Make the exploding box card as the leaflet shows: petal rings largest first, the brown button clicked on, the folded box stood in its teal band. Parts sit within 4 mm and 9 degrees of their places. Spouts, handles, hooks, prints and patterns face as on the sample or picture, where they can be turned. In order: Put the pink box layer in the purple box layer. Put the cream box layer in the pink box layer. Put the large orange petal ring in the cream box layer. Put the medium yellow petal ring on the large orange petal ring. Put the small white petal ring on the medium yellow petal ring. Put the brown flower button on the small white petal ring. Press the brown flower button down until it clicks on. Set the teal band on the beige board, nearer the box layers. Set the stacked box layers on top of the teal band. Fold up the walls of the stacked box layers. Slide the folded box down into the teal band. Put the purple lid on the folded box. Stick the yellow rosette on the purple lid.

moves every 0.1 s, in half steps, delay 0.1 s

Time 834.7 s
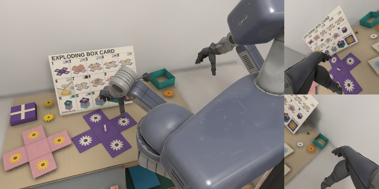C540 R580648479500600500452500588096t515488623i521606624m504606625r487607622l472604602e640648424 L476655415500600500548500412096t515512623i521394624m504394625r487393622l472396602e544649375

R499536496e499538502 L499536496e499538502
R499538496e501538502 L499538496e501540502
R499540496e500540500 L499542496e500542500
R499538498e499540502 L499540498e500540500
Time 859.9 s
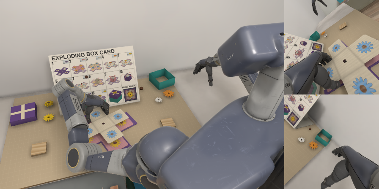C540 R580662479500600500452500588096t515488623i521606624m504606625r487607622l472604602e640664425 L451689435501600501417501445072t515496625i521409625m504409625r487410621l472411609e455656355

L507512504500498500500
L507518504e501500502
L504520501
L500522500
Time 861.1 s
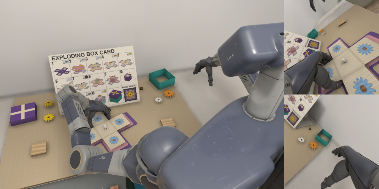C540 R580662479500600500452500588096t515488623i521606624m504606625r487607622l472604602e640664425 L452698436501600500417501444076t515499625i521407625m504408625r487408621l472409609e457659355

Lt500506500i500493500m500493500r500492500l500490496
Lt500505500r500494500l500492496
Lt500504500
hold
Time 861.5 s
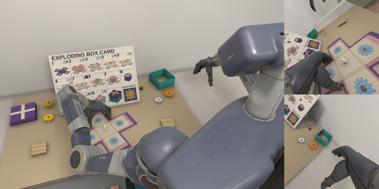C540 R580662479500600500452500588096t515488623i521606624m504606625r487607622l472604602e640664425 L452698436501600500417501444090t515505625i521400625m504400626r487400621l472402606e457659355

hold
hold
hold
Ri501500500r500492501l500499501
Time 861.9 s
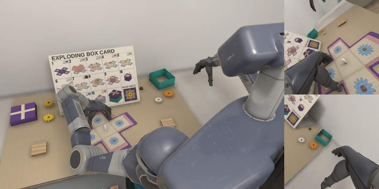C540 R580662479500600500452500588096t515488623i521606624m504606625r487607622l472604602e640664425 L452698436501600500417501444092t515507625i521399625m504400626r487399621l473403606e457659355

Ri502500500m501500500r500462496l502480507
Rm502500500r502438471l505448498
Ri502500500m502500500r502448450l507438471
Rr503476452l505461452
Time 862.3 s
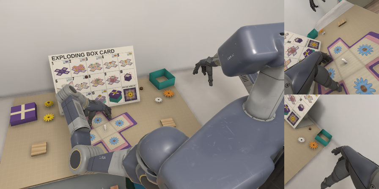C540 R580662479500600500452500588096t515488623i523605624m505606625r487564615l474578609e640664425 L452698436501600500417501444092t515507625i521399625m504400625r487399621l473403606e457659355

Rr501496474l502488463
Rl500501483
Rr500500498
R496500501500504500500t500508501i500489501m500492500r500500499 L499492498
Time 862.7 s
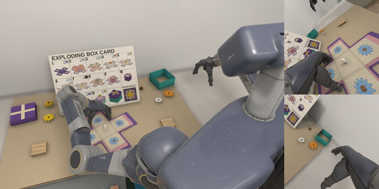C540 R580662479500600500452500588096t515488623i524605624m506606625r490540567l478539561e640664425 L452698436501600500417501444092t515507625i521399625m504400625r487399621l473403606e457659355

R488504503500510500500t500512501i500485501m500488500 L499476498
R477510506500516500500t500513501m500488500 L493460491500498500500
R466516511500526500500t500505500m500495500 L481450476500492500500
R458520514502532499500t500504500m500495500 L466450458500486500500
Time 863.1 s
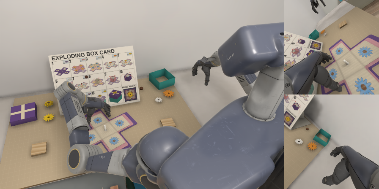C540 R576664480500600499461500592077t515501624i524591625m506594625r490540566l478539560e638664426 L451692435500600500418501443092t515507625i521399625m504400625r487399621l473403606e456657355

R454522515502534499500t500509500i499495500m500496500r500500499l500500499 L451454443500482500500
R452522515502536499500t500502500i500499500m500497500 L442462433500478500500
R453520517500536500500i500501500 L437470428500476500500e481500445
R453522517500536500500 L439476430500478500500e483498447
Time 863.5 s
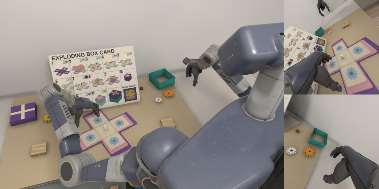C540 R566669484500600500486500599069t515506624i524588625m506590625r490540566l478539559e629664431 L439683423500600501427501431092t515507625i521399625m504400625r487399621l473403606e452658346

R453522517502536499500r500500501 L445482436500480500500e488498456
R455524517502536499500 L457486448498482501500
R455526517500536500500 L468488461498486501500
R455532517500536500500 L479492475500492500500
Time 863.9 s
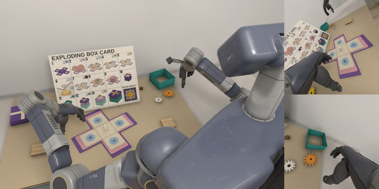C540 R556675488500600500514500599072t515504624i524590625m506590625r490540566l478539559e617662436 L428679410500600500438500421092t515507625i521399625m504400625r487399621l472402606e449658335

R455538517501534502500e442490510 L490496486
R457544516501534502500 L496498493500498500500
R461548517502532499500
R470548512502524499500
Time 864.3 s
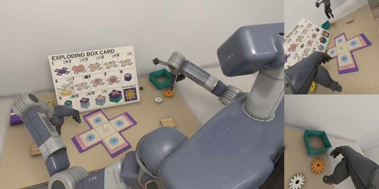C540 R546684492500600499539500592072t515503624i524590625m506590625r490540566l478539559e604660438 L425679407500600501441501419092t515507625i521399625m504400625r487399621l472402606e449658333

R483544505501514502500
R494532502501506502500 L504496499
R500518500500502500500
R504508499
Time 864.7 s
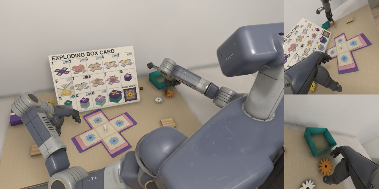C540 R542692494500600500548500588072t515503624i524590625m506590625r490540566l478539559e597662436 L425679407500600501441500419092t515507625i521399625m504400625r487399621l472402606e449658333

hold
R502500499
hold
hold
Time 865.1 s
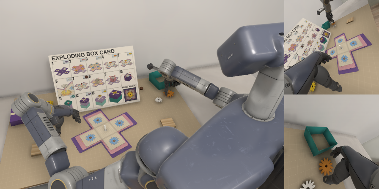C540 R542693494500600500548500588072t515503624i524590625m506590625r490540566l478539559e597662436 L425678407500600501441501420092t515507625i521399625m504400625r487399621l472402606e449658333

hold
hold
hold
R503498497 L504498499
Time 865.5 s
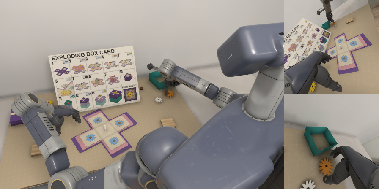C540 R542693494500600500548500588072t515503624i524590625m506590625r490540566l478539559e597662436 L425678407500600501441500420092t515507625i521399625m504400625r487399621l472402605e449658333

hold
R504498499
R504498499
hold
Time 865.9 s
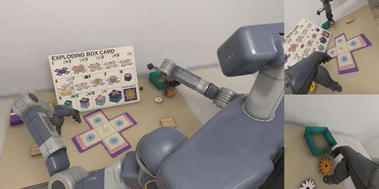C540 R542693494500600500548500588072t515503624i524590625m506590625r490540566l478539559e597662436 L425678408500600501441500420092t515507625i521399625m504400625r487399621l472401605e449658333

R502500499
R502508499
R502516499
R502522499
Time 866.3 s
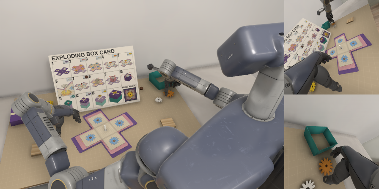C540 R542693494500600500548500588072t515503624i524590625m506590625r490540566l478539559e597662436 L425678408500600501441501420092t515507625i521399625m504400625r487399621l472401605e449658333

R501524498
R501522498501500502500
R502516499
hold
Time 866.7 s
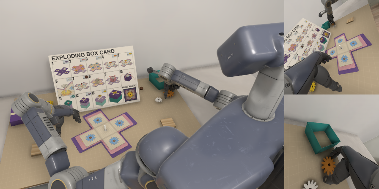C540 R542698494500600500548500588072t515503624i524590625m506590625r490540566l478539559e598664434 L425678408500600501441500420092t515507625i521399625m504400625r487399621l472401605e449658333

hold
R501500498
hold
hold
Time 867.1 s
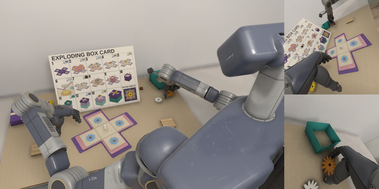C540 R542699494500600500548500588072t515503624i524590625m506590625r490540566l478539559e598665434 L425678408500600501441501420092t515507625i521399625m504400625r487399621l472401605e449658333

hold
hold
hold
R502502499
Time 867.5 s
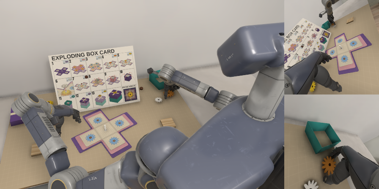C540 R542699494500600500548500588072t515503624i524590625m506590625r490540566l478539559e598665434 L425678408500600501441501420092t515507625i521399625m504400625r487399621l472401605e449658333

Rm501500500
hold
hold
R502500499
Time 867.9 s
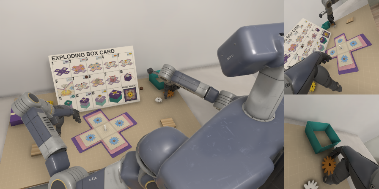C540 R542700494500600500548500588072t515503624i524590625m506590625r490540566l478539559e598665434 L425678407500600501441501420092t515507625i521399625m504400625r487399621l472401605e449658333

R500498500t500504500i500496500m500496500
Rt500505500i500495500m500495500
Rt500505500i500495500m500495500
Rt500501500i500499500m500499500r500500499
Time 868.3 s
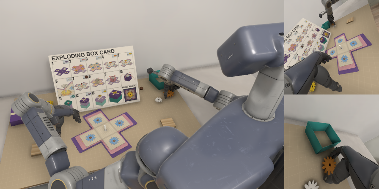C540 R542699494500600500548500588065t515507624i524586625m506587625r490540566l478539559e598665434 L425678408500600501441500420092t515507625i521399625m504400625r487399621l472401605e449658333

Rt500501500m500499500
Rt500501500i500499500l501500499
Ri500499500r500500499
R503500497t500501500i500498500m500498500r500500501l500500501
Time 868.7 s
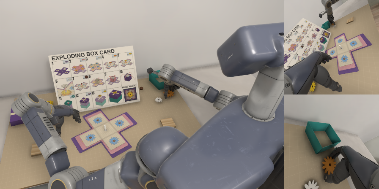C540 R542699494500600500548500588062t515508624i524585625m507586625r490540565l479539559e598665434 L425678407500600501441500419092t515507625i521399625m504400625r487399621l472401605e449658333

R503502497t500502500i500499500m500499500r500501500l500500501
R502502499l500501500e501494504
R502502499r500500499l500500499
Rr500500499
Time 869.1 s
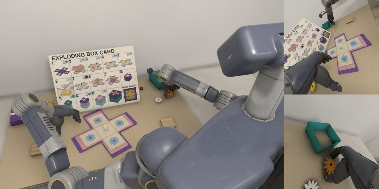C540 R542700494500600500548500588061t515509624i524584625m507585625r490541565l479539559e598664434 L425678407500600501441501420092t515507625i521399625m504400625r487399621l472401605e449658333

hold
R502498499
R502484499
R499466496500498500500m500499500
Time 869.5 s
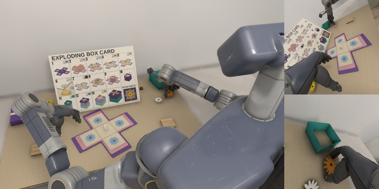C540 R542699494500600500548500588060t515510624i524584625m507585625r490541565l478539559e598664435 L425678408500600501441501420092t515507625i521399625m504400625r487399621l472401605e449658333

R488452487500490500500t500501500i500499500
R474446474500482500500m500499500
R461444463500474500500
R452444455500466500500t500501500
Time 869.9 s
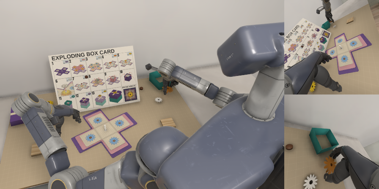C540 R538689490500600500539500592059t515510624i524584625m507585625r490541565l478539559e597662436 L425678408500600501441500420092t515507625i521399625m504400625r487399621l472401605e449658333

R447446452500462500500m500499500e487478512
R447448452500462500500
R449454452500464500500
R447462452498464501500
